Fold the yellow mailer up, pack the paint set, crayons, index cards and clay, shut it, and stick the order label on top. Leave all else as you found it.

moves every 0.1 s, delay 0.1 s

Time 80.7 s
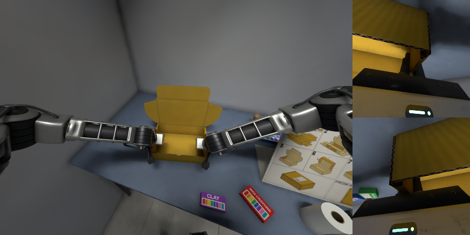C544 R537632332505588548401500510009e592541300 L475628339505586551400500509009e411548293 E496545

R500508501502500500497 L501518500
R500508501502500500497 L501521500
L501523499
L501524499
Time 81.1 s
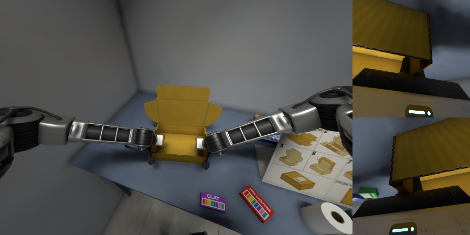C544 R537632332505588548401500510009e592541300 L475630339504586552400499509009e412549293 E496545

L501524499
hold
hold
R500508501502500500497
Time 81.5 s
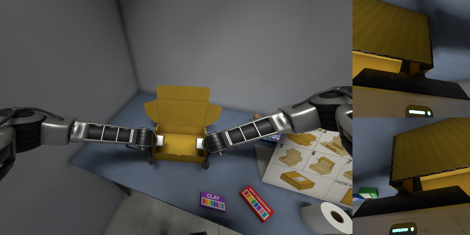C544 R537632333505588548401500510009e592541301 L475631339504586550400500509010e412550293 E496545

R500508501502500500497 L501520500500500499521
R500508501502500500497 L501519500
L500518500500500500500
L497516501502500506500
